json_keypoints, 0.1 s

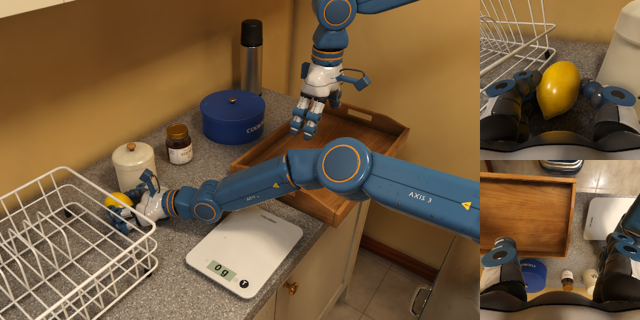R 492 7 245, 0 0 -100, 0 100 0, 115, tips 0 -72 116, 15 70 117, -15 70 117. L 810 310 32, 88 40 -26, 41 -91 0, 47, tips 0 36 115, 16 -31 117, -17 -36 117. Camera 175 683 655, 50 -64 -59, -79 -61 -1
{"right": {"points": [492.3, 7.4, 365.5, 492.2, -59.9, 245.5, 492.2, 74.7, 245.5], "thumb": [0.0, -71.6, 115.8], "index": [15.3, 70.4, 117.4], "middle": [-15.3, 70.4, 117.4]}, "left": {"points": [704.1, 262.6, 62.5, 823.6, 279.9, 31.6, 796.2, 340.7, 31.8], "thumb": [0.0, 35.7, 115.4], "index": [15.8, -31.1, 117.0], "middle": [-16.6, -36.2, 117.2]}}

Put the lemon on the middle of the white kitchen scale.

{"right": {"points": [491.9, 7.2, 365.7, 491.9, -60.0, 245.6, 491.9, 74.6, 245.7]}, "left": {"points": [697.6, 258.5, 73.1, 814.0, 282.5, 42.4, 792.7, 329.9, 42.6], "thumb": [0.0, 25.7, 112.2], "index": [13.9, -24.1, 115.0], "middle": [-13.4, -26.2, 115.2]}}
